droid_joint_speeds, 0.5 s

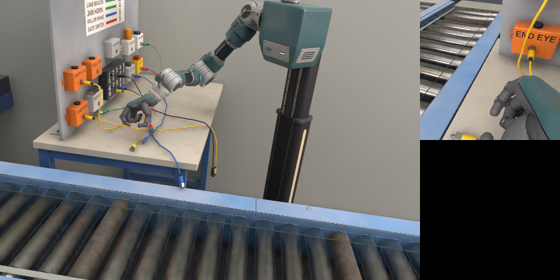R joints 19 32 -32 102 6 -64 93, 600 -147 918, 36 44 -82, 74 -67 -3, 12, tips 17 27 107, 17 66 108, 6 43 74, -10 40 66, -22 39 59. Torso joints 804. Base. Camera 1139 989 1486, -56 -71 -43, -81 58 9

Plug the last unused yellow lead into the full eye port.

[-0.01, -0.01, -0.06, -0.15, 0.03, 0.23, -0.14, 0.87, 0.000, 0.000, 0.000, 0.000, 0.000, 0.000, 0.000, 0.000, 0.000, 0.000, 0.000, 0.000, 0.000, 0.000, 0.000, 0.000, 0.000, 0.000, 0.000]
